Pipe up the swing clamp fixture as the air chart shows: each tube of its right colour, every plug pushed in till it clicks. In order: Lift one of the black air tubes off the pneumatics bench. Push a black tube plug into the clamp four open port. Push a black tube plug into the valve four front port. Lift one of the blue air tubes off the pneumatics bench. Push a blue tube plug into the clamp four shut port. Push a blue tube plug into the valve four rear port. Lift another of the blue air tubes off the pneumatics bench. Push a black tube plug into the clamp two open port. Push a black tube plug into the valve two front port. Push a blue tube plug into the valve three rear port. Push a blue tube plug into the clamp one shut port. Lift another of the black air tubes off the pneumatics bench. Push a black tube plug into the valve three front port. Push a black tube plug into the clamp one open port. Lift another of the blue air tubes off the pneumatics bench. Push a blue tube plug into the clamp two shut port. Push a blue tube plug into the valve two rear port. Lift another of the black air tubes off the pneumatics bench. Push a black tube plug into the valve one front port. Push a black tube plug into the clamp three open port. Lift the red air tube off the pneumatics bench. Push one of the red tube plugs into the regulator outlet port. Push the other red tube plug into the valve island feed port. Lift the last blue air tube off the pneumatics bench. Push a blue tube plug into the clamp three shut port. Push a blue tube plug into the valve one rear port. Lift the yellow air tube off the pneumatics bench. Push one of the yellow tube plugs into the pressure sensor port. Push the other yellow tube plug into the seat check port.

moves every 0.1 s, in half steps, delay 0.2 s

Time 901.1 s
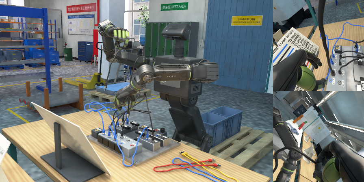C513 R485518546518579442555443439000t517534607i519549608m506545563r490543556l478542551e464534650 L489589546505596527598500481035t515478624i523428625m507428625r490460566l478461560e584542538

hold
hold
hold
hold
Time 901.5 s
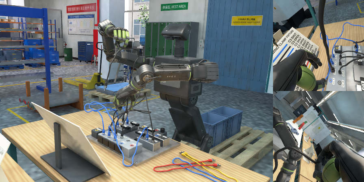C513 R485518546518579442555443439000t517534607i519549608m506545563r490543556l478542551e464534650 L489589546505596527598500481035t515478624i523428625m507428625r490460566l478461560e584542538

hold
hold
hold
hold
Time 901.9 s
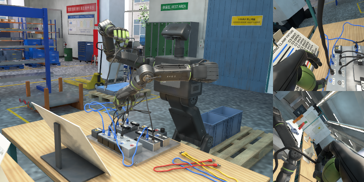C513 R485518546518579442555443439000t517534607i519549608m506545563r490543556l478542551e464534650 L489589546505596527598500481035t515478624i523428625m507428625r490460566l478461560e584542538

hold
hold
hold
hold
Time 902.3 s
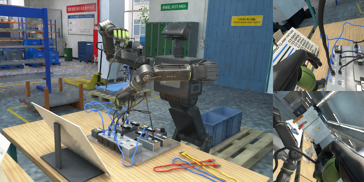C513 R485518546518579442555443439000t517534607i519549608m506545563r490543556l478542551e464534650 L489589546505596527598500481035t515478624i523428625m507428625r490460566l478461560e584542538

hold
hold
hold
hold
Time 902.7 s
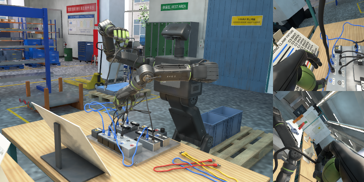C513 R485518546518579442555443439000t517534607i519549608m506545563r490543556l478542551e464534650 L489589546505596527598500481035t515478624i523428625m507428625r490460566l478461560e584542538

hold
hold
hold
hold
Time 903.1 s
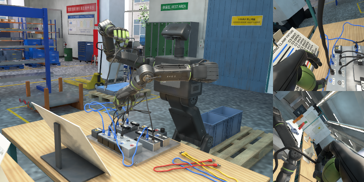C513 R485518546518579442555443439000t517534607i519549608m506545563r490543556l478542551e464534650 L489589546505596527598500481035t515478624i523428625m507428625r490460566l478461560e584542538

hold
hold
hold
hold
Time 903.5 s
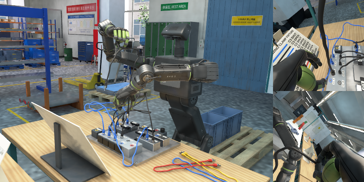C513 R485518546518579442555443439000t517534607i519549608m506545563r490543556l478542551e464534650 L489589546505596527598500481035t515478624i523428625m507428625r490460566l478461560e584542538

hold
hold
hold
hold
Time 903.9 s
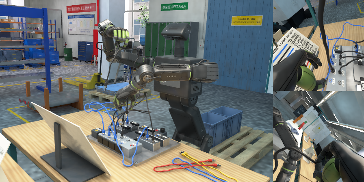C513 R485518546518579442555443439000t517534607i519549608m506545563r490543556l478542551e464534650 L489589546505596527598500481035t515478624i523428625m507428625r490460566l478461560e584542538

hold
hold
hold
hold
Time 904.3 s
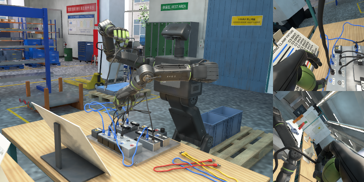C513 R485518546518579442555443439000t517534607i519549608m506545563r490543556l478542551e464534650 L489589546505596527598500481035t515478624i523428625m507428625r490460566l478461560e584542538

hold
hold
L509508516498500499500
L516518530
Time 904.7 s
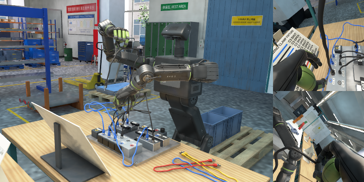C513 R485518546518579442555443439000t517534607i519549608m506545563r490543556l478542551e464534650 L489589546505596527598500481035t515478624i523428625m507428625r490460566l478461560e584542538

L517520534497500501500
L512518535
L506518528
L504516519t500501500
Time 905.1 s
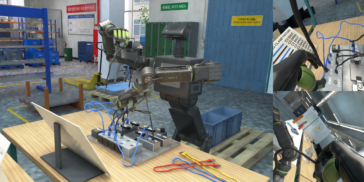C513 R485518546518579442555443439000t517534607i519549608m506545563r490543556l478542551e464534650 L492593552505597525598500481035t515478624i523428625m507428625r490460566l478461560e588542537

L507510509t500494499i500503499m499503499r500500499l501500499
L512502502t500498500i500502500m500502500r500500501l501500500
L514498501t501491499i500504500m500504499r500500499l500500499
L513496501t500502501i500498501m500499501r500500501l500500501
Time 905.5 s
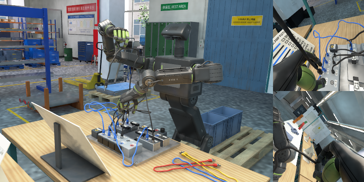C513 R485518546518579442555443439000t517534607i519549608m506545563r490543556l478542551e464534650 L493596554505597526598500481030t515475624i523430625m506430625r490460566l479461559e590543537

L511496500t500492498i500503499m500504499r500500499l500500499
Lt499504501i500499500m500499501r500500501l500500501
L503498503
hold
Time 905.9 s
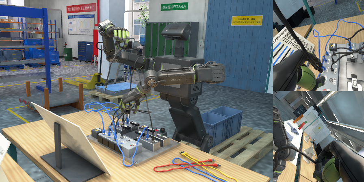C513 R485518546518579442555443439000t517534607i519549608m506545563r490543556l478542551e464534650 L495596553505597525598500481027t515473624i524431625m506431625r490460566l478461559e592543537

hold
hold
hold
hold
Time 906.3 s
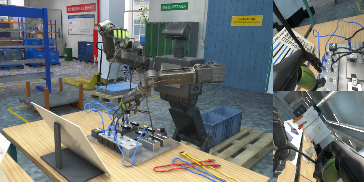C513 R485518546518579442555443439000t517534607i519549608m506545563r490543556l478542551e464534650 L495596553505597526598500481031t515476625i524430625m506430626r490460566l478461560e592543537

L500496504
Le493494502
hold
hold
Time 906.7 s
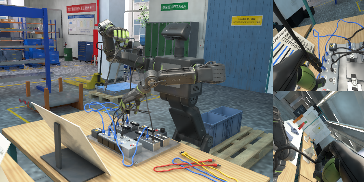C513 R485518546518579442555443439000t517534607i519549608m506545563r490543556l478542551e464534650 L495596553505597526598500481031t515476625i524430625m506430626r490460566l478461560e592542537

hold
hold
hold
hold
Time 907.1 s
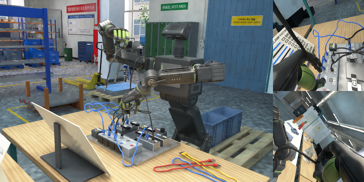C513 R485518546518579442555443439000t517534607i519549608m506545563r490543556l478542551e464534650 L495596553505597526598500481031t515476625i524430625m506430626r490460566l478461560e592542537

hold
hold
hold
hold
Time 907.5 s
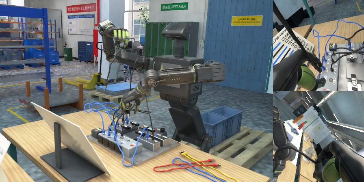C513 R485518546518579442555443439000t517534607i519549608m506545563r490543556l478542551e464534650 L495596553505597526598500481031t515476625i524430625m506430626r490460566l478461560e592542537

hold
hold
hold
L501498503498500499500t500498500i500501500m500502500
L499498502493500502500t500494500i500504500m500506500
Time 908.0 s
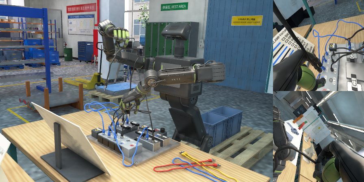C513 R485518546518579442555443439000t517534607i519549608m506545563r490543556l478542551e464534650 L495596553505597526598500481031t515476625i524430625m506430626r490460566l478461560e592542537

L495498502490500503500
L494498504490500503500t500495500i500504500m500506500
L496498505489500502500t500495500i500504500m500506500
L497498503t500496500i500504500m500506500
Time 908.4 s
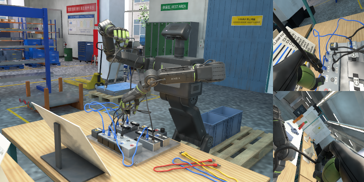C513 R485518546518579442555443439000t517534607i519549608m506545563r490543556l478542551e464534650 L494596553503598519598500481019t515470625i524435625m506437626r490460566l478461560e591541537

L497498503t500495500i500505500m500506500
L497498503t500495500i500505500
Li500505500
Lt501497499i500501500m500502499
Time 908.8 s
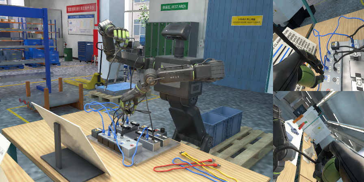C513 R485518546518579442555443439000t517534607i519549608m506545563r490543556l478542551e464534650 L494596553503599517598500481009t515466625i524439626m506443626r490460566l478461560e591540537

L500498504t501490496i499504498m499505497r500500498l501499498
Lt502485494i499506497m499507496r500500497
Li498508497r500500497l501500497
Lt502487495i498511496m500502499r500500497l501500497
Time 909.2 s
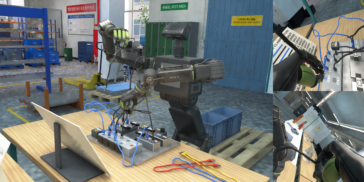C513 R485518546518579442555443439000t517534607i519549608m506545563r490543556l478542551e464534650 L493596553503598517598500481004t514462623i524439626m506448623r490460565l479460558e591540537

Lt503489496m500502499r500500497
Li498512496r500500497l500500498
L501498503r500500497l500500498
hold
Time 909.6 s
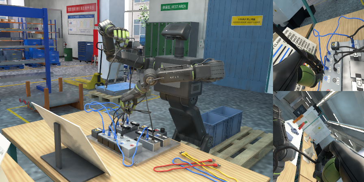C513 R485518546518579442555443439000t517534607i519549608m506545563r490543556l478542551e464534650 L493596553503598517598500481001t514460623i524439625m506450622r490460561l479461555e591540537

Lr500499497l500499498
hold
hold
Lt504489496r499499499l500499498
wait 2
Lr500499499
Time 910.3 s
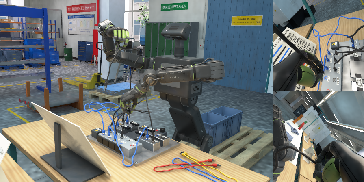C513 R485518546518579442555443439000t517534607i519549608m506545563r490543556l478542551e464534650 L493596553503598517598500481000t514460623i524440625m506450622r490459557l478459552e591540537

hold
hold
hold
hold
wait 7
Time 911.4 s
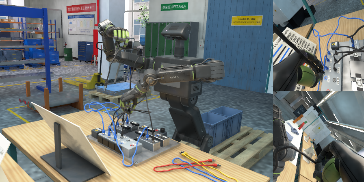C513 R485518546518579442555443439000t517534607i519549608m506545563r490543556l478542551e464534650 L493596553503598517598500481000t515460623i524441625m506451622r490458556l478459551e591540537

Lt504490497i498511496m500502500r500499499
hold
hold
hold
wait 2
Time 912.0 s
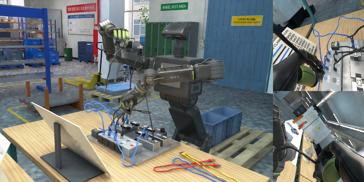C513 R485518546518579442555443439000t517534607i519549608m506545563r490543556l478542551e464534650 L493596553503598517598500481000t515460623i524441625m506451622r490457556l478459551e591540537

hold
hold
Lt503491497
hold
hold
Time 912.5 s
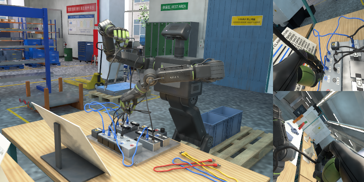C513 R485518546518579442555443439000t517534607i519549608m506545563r490543556l478542551e464534650 L493596553503598517598500481000t516461623i524441625m506451622r490457556l478459551e591540537

hold
R503514508 L500514504
R504532512 L502532505501500503500
R503544514 L503544508504500506500
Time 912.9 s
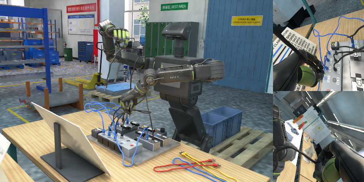C513 R485519546518579442555443439000t517534607i519549608m506545563r490543556l478542551e463535650 L493598553503598517598500481000t516461623i524441625m506452622r490457556l478459551e590540537

R503548514 L504546506503500508500
R505550515 L504550506504500506500e501530496
R507550516 L503550508504500506500e503530497
R505550515 L503548508503500508500e501538496
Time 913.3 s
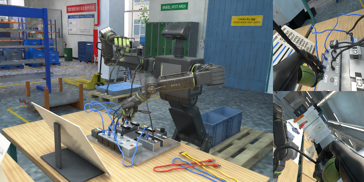C513 R486530548518579442555443439000t517534607i519549608m506545563r490543556l478542551e459542654 L494608554499598520598505481000t516461623i524441625m506452622r490457556l478459551e592547536

R503548514 L504548506503500508500e503538497
R504550512 L503548503504500506500e501536498
R503548510 L501546503
R503538510 L501538503
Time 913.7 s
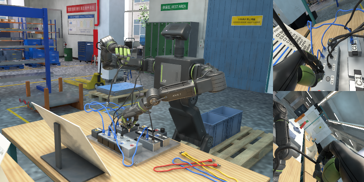C513 R487541550518579441555443439000t517534607i519549608m506545563r490543556l478542551e456550659 L494619555494597523598510482000t516461623i524441625m506452622r490457556l478459551e593554535

R503528510 L501528503
R503514508 L501514503
hold
Lt503491497
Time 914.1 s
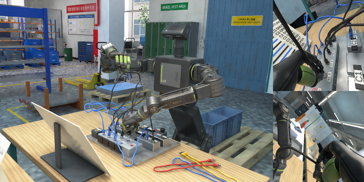C513 R487548551518579442555443439000t517534607i519549608m506545563r490543556l478542551e455554661 L494626555494597524598511482001t515462624i524441625m506452622r490457556l478459551e592558536

hold
hold
Lt502493498i498508497m500498501
Lt502495499i498505499m500497502
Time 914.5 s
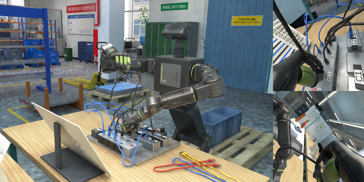C513 R487548551518579442555443439000t517534607i519549608m506545563r490543556l478542551e455554661 L494626555494597524598511482002t515463624i524441625m506452622r490457556l478459551e592558536

R501496503 Lr500500501l500500501
Li499507498m500499500
Lt502493498i499508497m500501499
hold
